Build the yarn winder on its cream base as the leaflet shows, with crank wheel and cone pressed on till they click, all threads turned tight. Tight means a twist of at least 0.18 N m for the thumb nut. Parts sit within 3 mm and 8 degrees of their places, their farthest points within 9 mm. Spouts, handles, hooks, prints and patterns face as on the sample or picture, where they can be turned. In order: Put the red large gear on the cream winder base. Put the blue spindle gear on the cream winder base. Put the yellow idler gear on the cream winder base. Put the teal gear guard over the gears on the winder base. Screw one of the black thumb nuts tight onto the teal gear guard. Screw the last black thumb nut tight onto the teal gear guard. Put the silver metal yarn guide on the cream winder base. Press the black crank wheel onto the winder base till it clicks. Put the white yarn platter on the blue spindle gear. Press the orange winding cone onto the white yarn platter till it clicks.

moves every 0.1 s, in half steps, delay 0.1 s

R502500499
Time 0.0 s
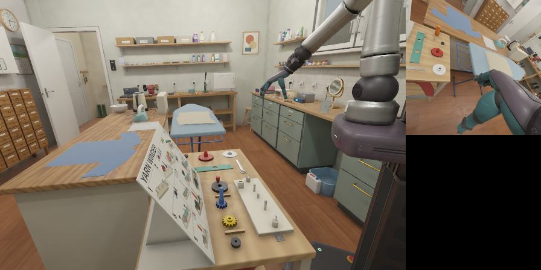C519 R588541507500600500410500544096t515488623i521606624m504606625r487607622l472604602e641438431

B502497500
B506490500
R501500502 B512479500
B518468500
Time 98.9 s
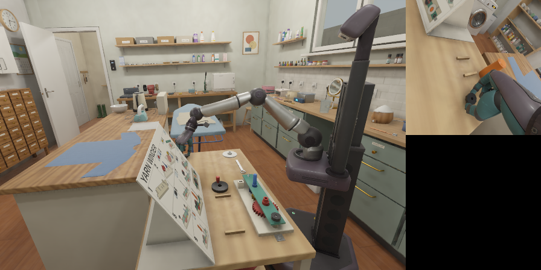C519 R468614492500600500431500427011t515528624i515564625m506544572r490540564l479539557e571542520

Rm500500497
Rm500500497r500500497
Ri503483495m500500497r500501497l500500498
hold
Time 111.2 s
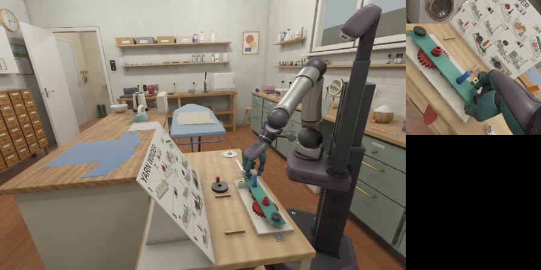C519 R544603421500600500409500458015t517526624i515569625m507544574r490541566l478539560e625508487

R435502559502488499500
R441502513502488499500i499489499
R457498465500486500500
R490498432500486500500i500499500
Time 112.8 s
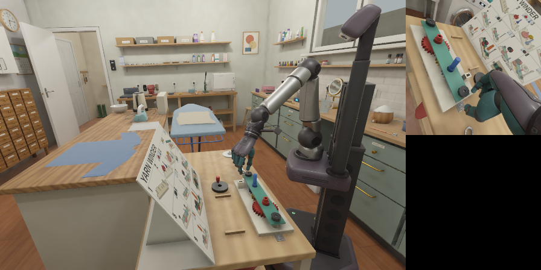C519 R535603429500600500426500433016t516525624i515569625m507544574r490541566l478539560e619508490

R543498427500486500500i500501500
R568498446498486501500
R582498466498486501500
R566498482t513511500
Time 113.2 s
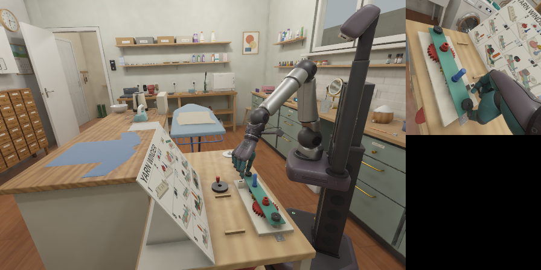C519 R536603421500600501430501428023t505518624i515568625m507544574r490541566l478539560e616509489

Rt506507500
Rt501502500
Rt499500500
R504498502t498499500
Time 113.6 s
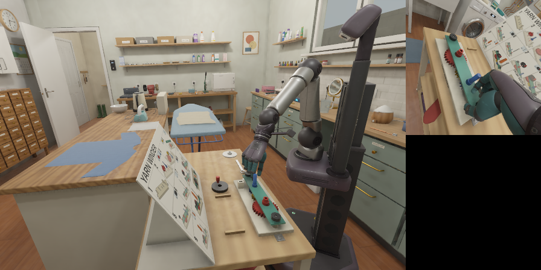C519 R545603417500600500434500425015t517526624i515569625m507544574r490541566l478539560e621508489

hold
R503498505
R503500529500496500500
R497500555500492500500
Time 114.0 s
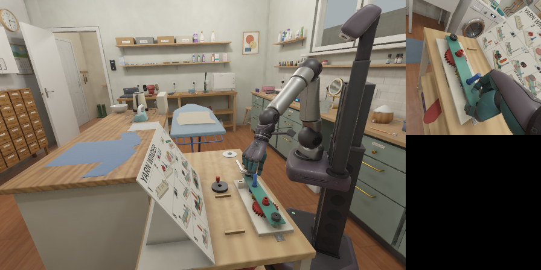C519 R546603418500600500434500425016t515525624i515569625m507544574r490541566l478539560e621508489

R474500571500488500500
R447498572500486500500e477504509
R428500547500486500500
R414500527500488500500
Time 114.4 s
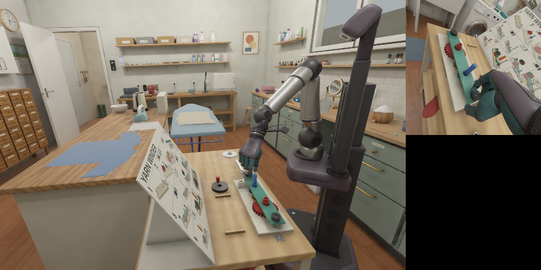C519 R542603426500600500440500420020t515525624i517577626m507544574r490541566l478539560e622508492

R440502488500488500500i499489499
R475500450500486500500
R522500434500486500500i500499500
R560498435500486500500
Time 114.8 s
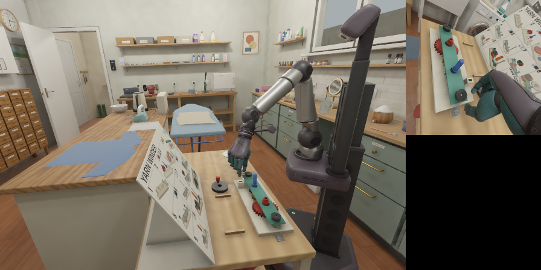C519 R533603425500600500445500417016t515525624i515568625m507544574r490541566l478539560e612510491

R580498463500486500500
R589498490500486500500
R563498521500486500500t513510500
R522498554500486500500t506506500
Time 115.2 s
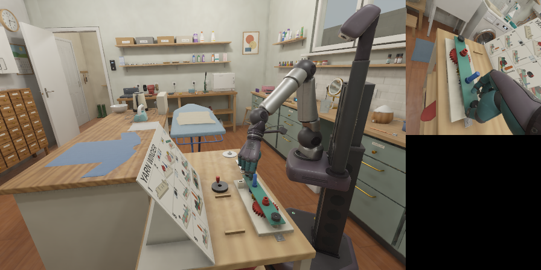C519 R544603419500600500452500413018t514522625i515568625m507544574r490541566l478539560e615509490

R474500566500486500500t501501500
R437500559500486500500t498499500
R420500530500486500500t498499500
R412500507500488500500
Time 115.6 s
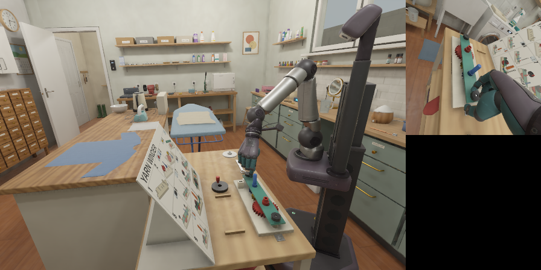C519 R542603426500600500459500409020t516525624i517576626m507544574r490541566l478539560e617509493

R445500476500488500500i499490499
R490498446500488500500
R537498439500488500500i500499500
R573498451500486500500
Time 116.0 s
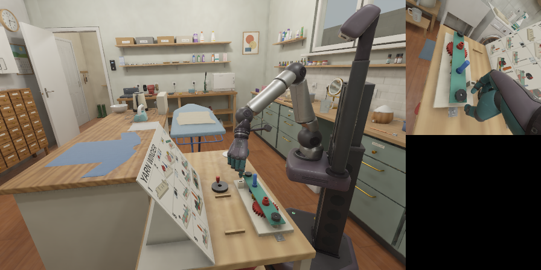C519 R533603423501600500465501406016t515525624i515568625m507544574r490541566l478539560e606512493

R587498482498486501500i500501500
R587498507498486501500t507504500
R555498535500486500500t511510500
R508500558500486500500
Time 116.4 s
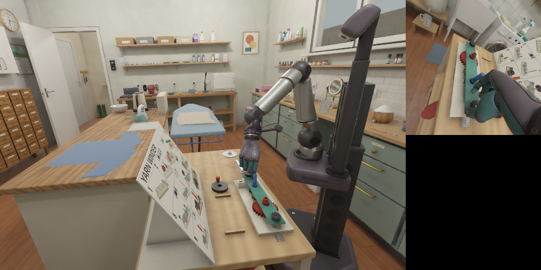C519 R545603420500600500472500404018t514523625i515569625m507544574r490541566l478539560e611510493

R460500558499486498500t501501500
R427500542499486498500t499499500
R416500511500486500500
R416500491501488502500
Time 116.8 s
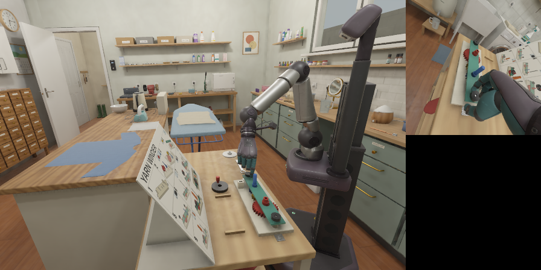C519 R541603427501600500480500402020t516525625i516577626m507544574r490541566l478539560e610510495

R459502473501488502500t499500500i499490499
R507500461500486500500
R539498475500486500500i500499500
R548496495500488500500
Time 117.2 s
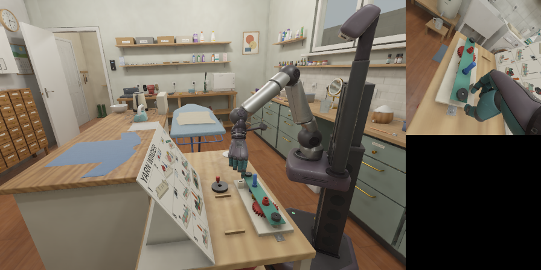C519 R534604423501600500487500401016t515525625i515568625m507544574r490541566l478539560e600514495

R536498507
R523498508500494500500
hold
hold
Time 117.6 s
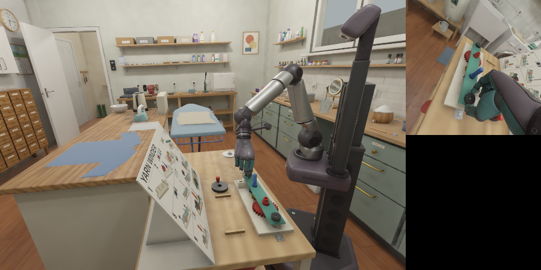C519 R539603424501600500492500400016t515525625i515568626m507544574r490541566l478539560e603513495

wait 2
R502502503t500506500i500495500e503498494
R503504505
R503504505500504500500i500494500
R503504505500512500500t500501499i500497499
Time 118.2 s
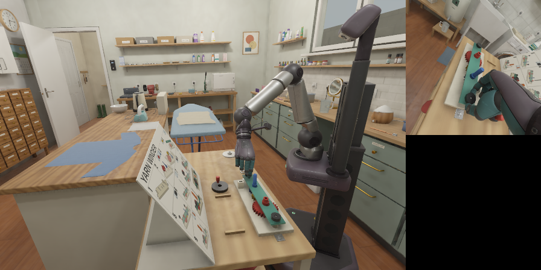C519 R539604424501600500492500400012t515528625i515566626m507544574r490541566l478539560e604513495

R502502503500532500500t502519494i503479493m500500498r500500499l500500498
R504502502500552500500t505537483i507462481m500500497r500500497l501500497
R504500502501568502500t508547473i511452470
R504500502501576502500m500500497r500500497l501501497
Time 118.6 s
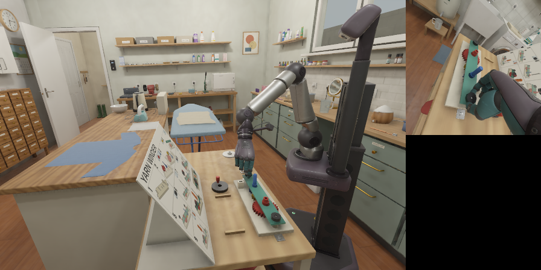C519 R539604424501600500480500402009t513530624i515565625m507544573r490541565l478539558e607511494

R504500502501580502500m500500497r500500497
R501500502498580501500i510452470m500500497l501500498
R501500502498580501500m500500497r500500497l500500498
R501500502498576501500
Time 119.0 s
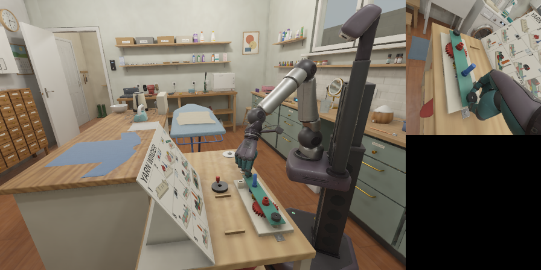C519 R540604424501600500443501418007t509533623i516566625m507544569r490541561l479540555e617509490

R501500502501576502500t515543475m500500497r500501497l500500498
R499500503501574502500
R499498503501566502500t519543475m500500497r500501498l500501498
R499498505501554502500i508453472m500500497r500501498
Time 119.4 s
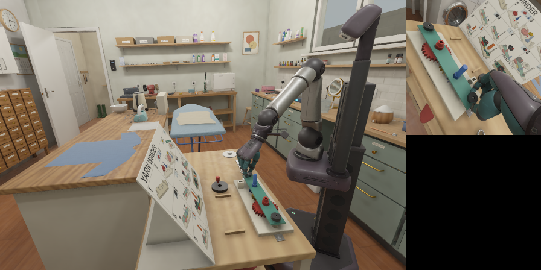C519 R540604423501600499415500447005t504534622i517566625m507544566r490541558l479540553e623508486

R499498505501542502500t523543474i509453471m500501498
R499498505502534499500
R499498505502530499500
R501498502500498500500
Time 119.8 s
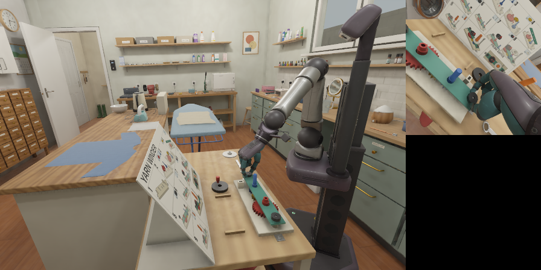C519 R540604423500600499405500469006t505534622i517566625m507544563r490542557l478541552e625508484

Rt524544473i509453472m500500499r499501499l500501499
hold
hold
hold
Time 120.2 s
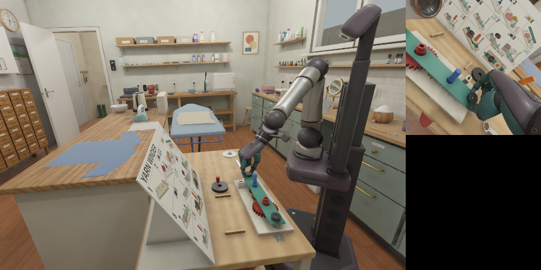C519 R540604423500600498405499468007t506533622i517566625m507545563r490543556l478542551e625508484

Rt519540478i507458477
R501496502t510518494i502481494
R501494502t500499500i500501500
Rt500497500i500503500
R503492501t500496500i499505500
